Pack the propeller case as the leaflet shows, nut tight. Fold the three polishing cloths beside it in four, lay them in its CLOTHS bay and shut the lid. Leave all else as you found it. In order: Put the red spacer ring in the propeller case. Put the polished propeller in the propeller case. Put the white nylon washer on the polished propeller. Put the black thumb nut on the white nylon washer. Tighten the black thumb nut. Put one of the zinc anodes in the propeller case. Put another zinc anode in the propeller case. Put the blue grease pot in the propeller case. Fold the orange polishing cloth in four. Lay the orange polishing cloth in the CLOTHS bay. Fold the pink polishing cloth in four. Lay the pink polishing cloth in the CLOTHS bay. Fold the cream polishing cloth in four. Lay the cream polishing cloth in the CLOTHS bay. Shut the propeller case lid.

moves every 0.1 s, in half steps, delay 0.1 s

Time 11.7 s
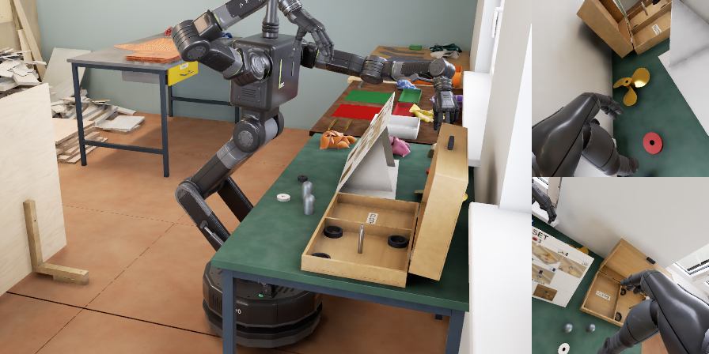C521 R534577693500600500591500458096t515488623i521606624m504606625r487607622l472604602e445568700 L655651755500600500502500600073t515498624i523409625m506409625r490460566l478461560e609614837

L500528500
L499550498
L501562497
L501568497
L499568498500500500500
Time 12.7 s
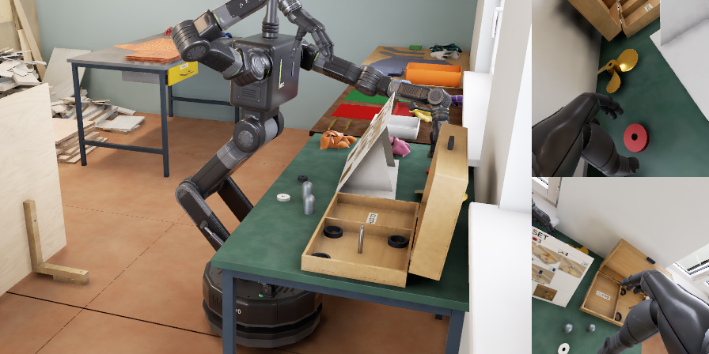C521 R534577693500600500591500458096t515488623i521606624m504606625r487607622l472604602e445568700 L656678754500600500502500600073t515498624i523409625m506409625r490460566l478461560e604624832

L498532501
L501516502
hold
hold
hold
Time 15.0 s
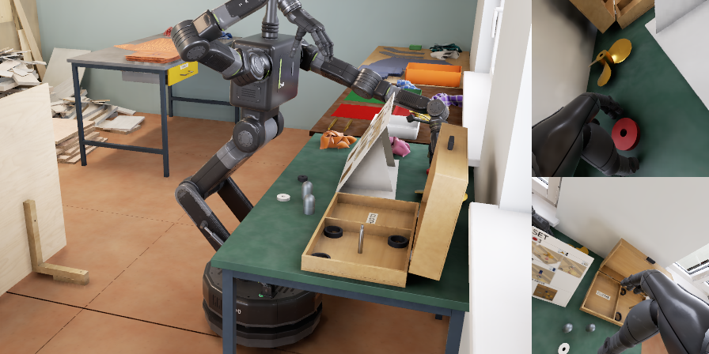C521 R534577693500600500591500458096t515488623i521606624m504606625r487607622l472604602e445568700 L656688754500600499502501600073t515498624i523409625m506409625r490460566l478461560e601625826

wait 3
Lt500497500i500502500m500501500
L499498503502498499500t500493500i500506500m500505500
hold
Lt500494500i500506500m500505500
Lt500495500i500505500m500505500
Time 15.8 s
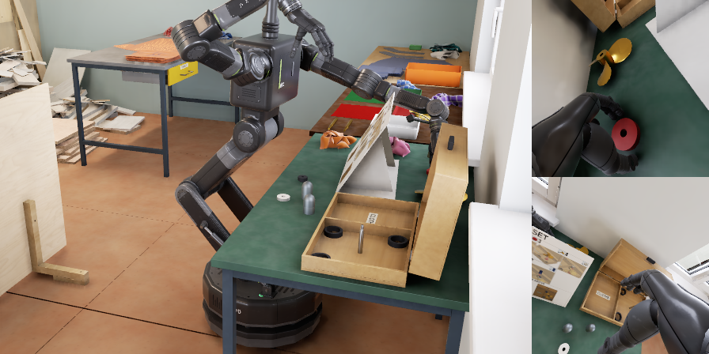C521 R534577693500600500591500458096t515488623i521606624m504606625r487607622l472604602e445568700 L656688754500600500501500600064t515493624i523414625m506412625r490460566l478461560e601626827

Lt500495500i500505500m500505500
Lt500496500i500505500m500505500
Lt500496500i500505500m500505500
Lt500496500i500505500m500505500
Lt500496500i500505500m500505500
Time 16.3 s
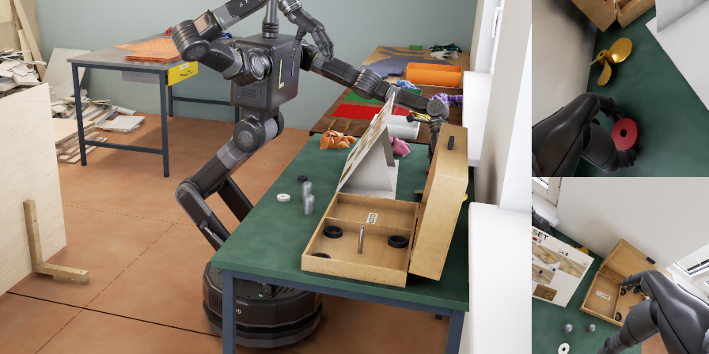C521 R534577693500600500591500458096t515488623i521606624m504606625r487607622l472604602e445568700 L656688754500600500501500600051t515486624i523421625m506419625r490460566l478461560e601626827

Lt500501500i501500500m500504500
Li500499500m500504500
Lt500499500i500501500m501500500
Lt500492500i500503500m500501500r500500499l501500499
Lt501486498i499506499m500503499r500500497l501500497
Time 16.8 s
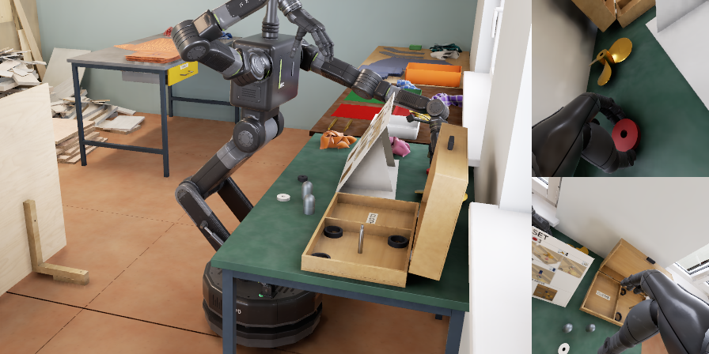C521 R534577693500600500591500458096t515488623i521606624m504606625r487607622l472604602e445568700 L656688754500600500501500600049t515487624i524422625m506424625r490460566l478461560e601626827

Lt501484498i499508499m500506499
Lt501486498r500500497l501500497
Lt501486498i499509499m500508498r500500497l501500497
Lr500500497
Lr500500497l500500498
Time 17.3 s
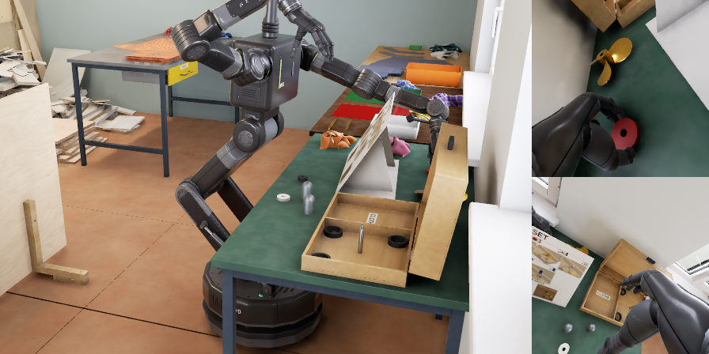C521 R534577693500600500591500458096t515488623i521606624m504606625r487607622l472604602e445568700 L656688754500600500501500600045t515483624i524423625m506423625r490460562l479461556e601626827

Lr500500497l500500498
hold
L500492504r500499497l500499498
L500474504
L500450504500502500500
L500424504
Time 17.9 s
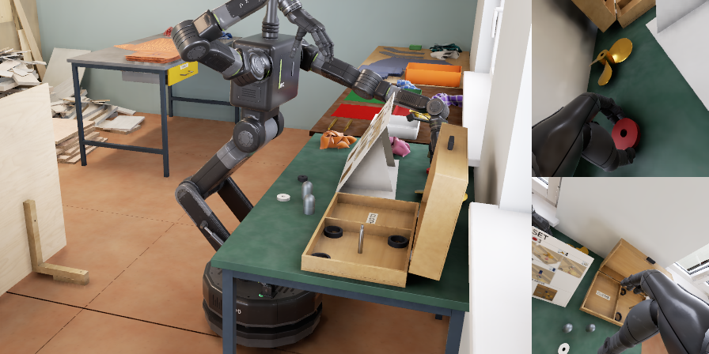C521 R534577693500600500591500458096t515488623i521606624m504606625r487607622l472604602e445568700 L656686754500600501501499600045t515484624i524423625m506424625r491459558l479460552e602626829

L500406506r499499499l500499499
L499400509498500501500
L497398508
L497400508499498503500
L497400508r500498499l500499499
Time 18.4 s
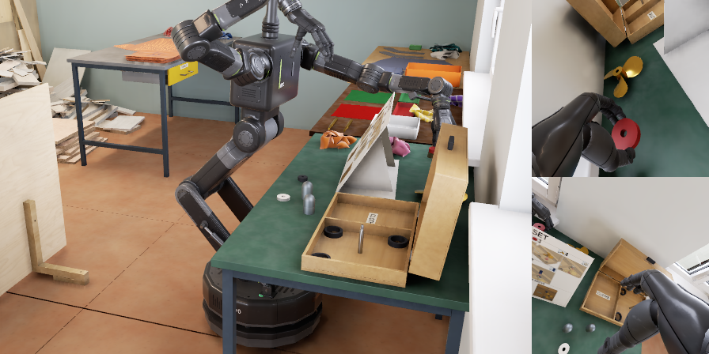C521 R534577693500600500591500458096t515488623i521606624m504606625r487607622l472604602e445568700 L656665755500600500502500600045t515484624i524423625m506424625r490458556l478459551e607621836

L497400508500498500500e513452510
L497400510500496500500e514448507
L498402512
L494404513500494500500
L492402518500490500500
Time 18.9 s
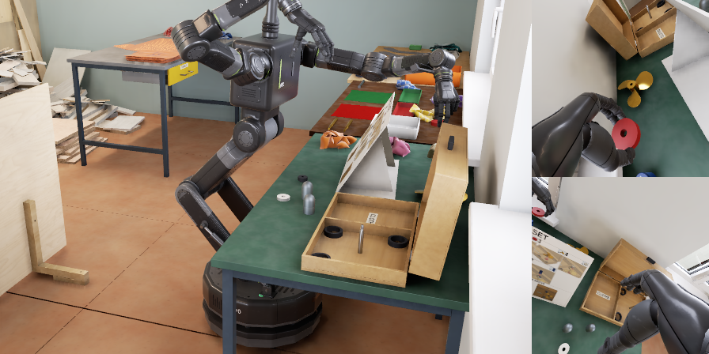C521 R534577693500600500591500458096t515488623i521606624m504606625r487607622l472604602e445568700 L655640757500600500499500600045t515484624i524423625m506424625r490457556l478458550e610610838

L490404523500484500500
L488406530500482500500
L485406534500480500500
L484408536500478500500
L481410538500476500500e507456534
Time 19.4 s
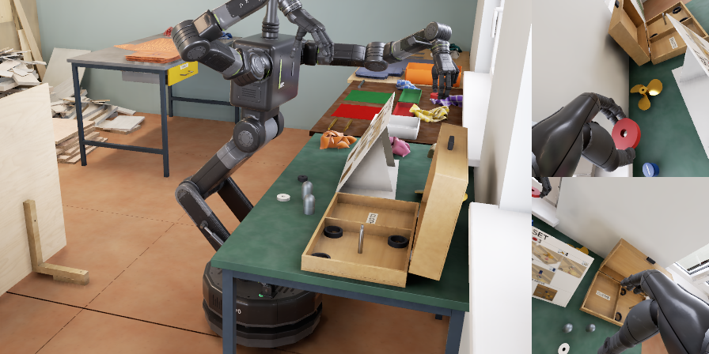C521 R534577693500600500591500458096t515488623i521606624m504606625r487607622l472604602e445568700 L653619762500600500488500599045t515484624i524423625m506424625r490457556l478458550e612601844

L476418542501474502500
L468428549501474502500
L457442556500474500500
L449452561500472500500
L441460564501472502500
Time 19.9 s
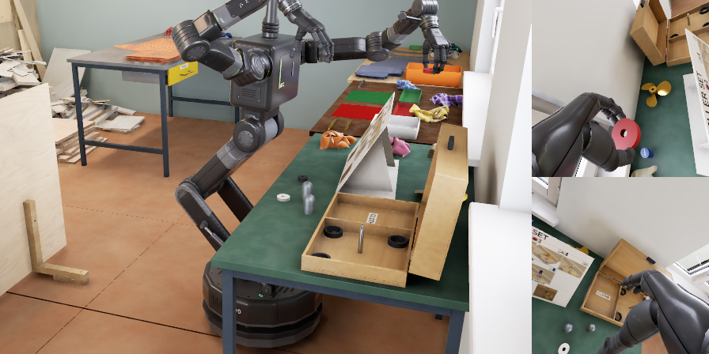C521 R534577693500600500591500458096t515488623i521606624m504606625r487607622l472604602e445569700 L646598773500600500464500593045t515484624i524423625m506424625r490457556l478458550e614593855

L438466565501472502500
L441470562501474502500
L449474555500476500500
L461480543501482502500
L473488530501488502500
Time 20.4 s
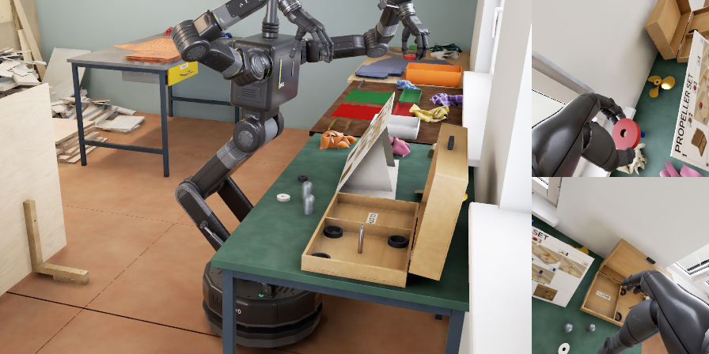C521 R534577693500600500591500458096t515488623i521606624m504606625r487607622l472604602e445569700 L631590788500600499443501582045t515484624i524423625m506424625r490457556l478458550e614592868

L487492516501494502500
L496496506
hold
hold
hold
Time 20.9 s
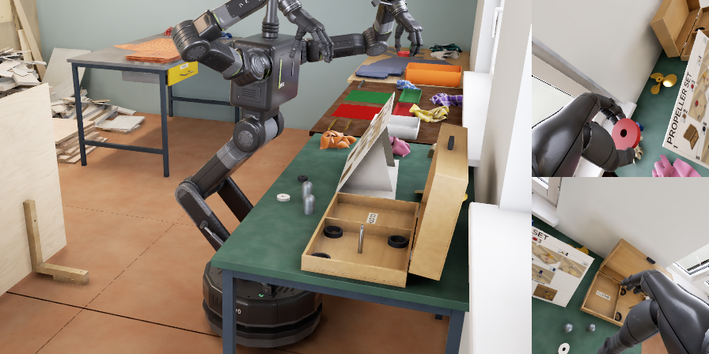C521 R534577693500600500591500458096t515488623i521606624m504606625r487607622l472604602e445569700 L628588792500600500439500579045t515484624i524423625m506424625r490457556l478458550e614591871

hold
hold
L501500504
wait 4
B500496503
B499489507
B498482511
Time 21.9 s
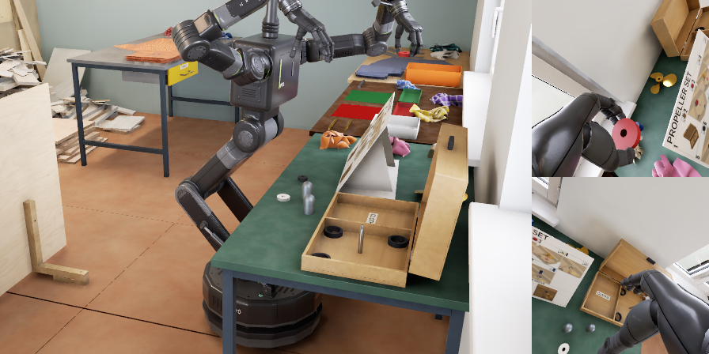C521 R535577693500600500591500458096t515488623i521606624m504606625r487607622l472604602e445569699 L628589792499600500438500579045t515484624i524423625m506424625r490457556l478458550e613591871

B498475515
B498469519
B498462524
B497457527
B497452531
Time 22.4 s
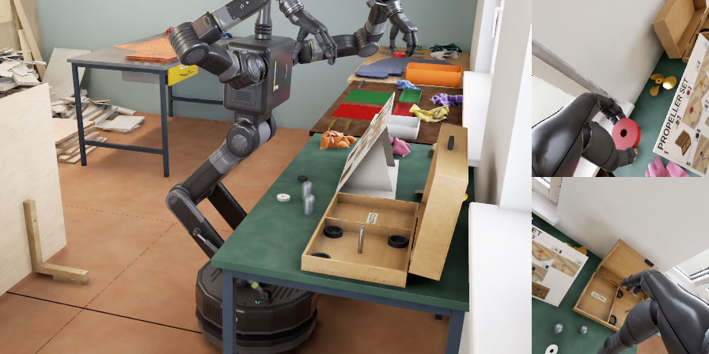C521 R535577682500600500593500464096t515488623i521606624m504606625r487607622l472604602e446569684 L622588787499600500433500574045t515484624i524423625m506424625r490457556l478458550e603591865

B497448533
B497443536
B497440537
B497438539
B497435541
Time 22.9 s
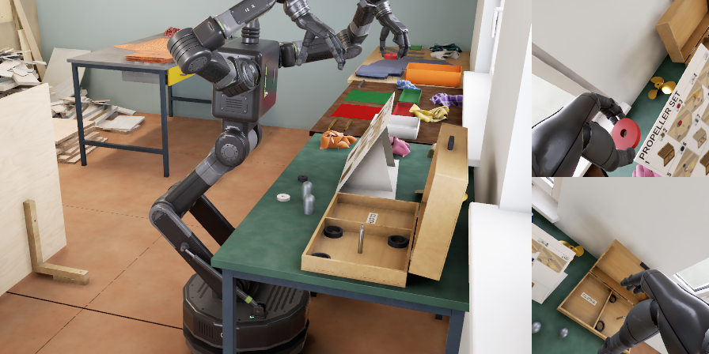C521 R539577661500600500597500477096t515488623i521606624m504606625r487607622l472604602e450569653 L611588776500600500424500565045t515484624i524423625m506424625r490457556l478458550e584591852

B497434542
B497433542
B497433542
B497434541
B497437540
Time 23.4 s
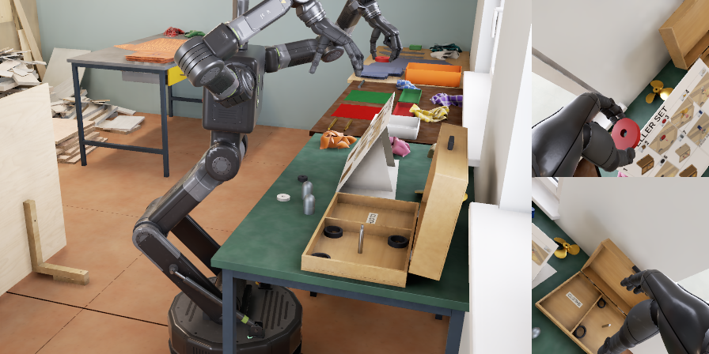C521 R547577636500600500600500492096t515488623i521606624m504606625r487607622l472604602e460569615 L601588761500600500415500553045t515484624i524423625m506424625r490457556l478458550e563591833

B497439539
B497442536
B497445534
B497451531
B497456528
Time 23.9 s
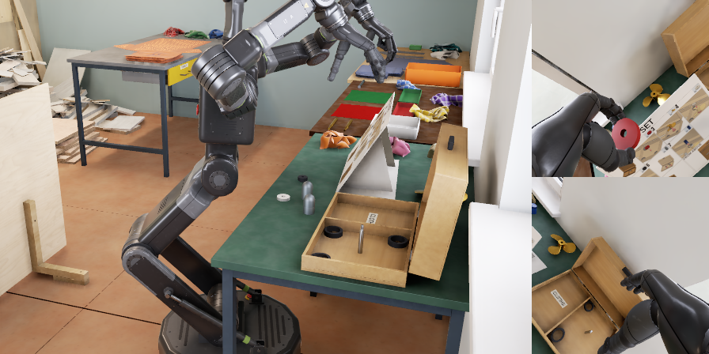C521 R557577616500600500600500505096t515488623i521606624m504606625r487607622l472604602e474568583 L594588747500600500409500541045t515484624i524423625m506424625r490457556l478458550e546591813

B498461525
B498467521
B498474517
B498480512
B499487508
